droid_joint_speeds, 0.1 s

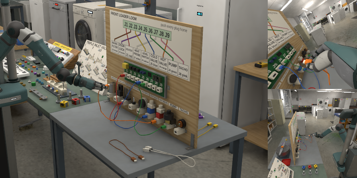R joints -43 31 107 -31 80, 542 506 268, 12 93 -34, 99 -15 -5, 6, tips 15 31 124, 16 58 126, 7 45 63. Torso joints 668. Base. Camera 2421 -489 995, -80 50 -33, 54 84 -1

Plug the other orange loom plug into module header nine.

[0.02, 0.03, -0.03, 0.01, 0.00, 1.00, 0.000, 0.000, 0.000, 0.000, 0.000, 0.000, 0.000, 0.000, 0.000, 0.000, -0.172, -0.001, 0.12]
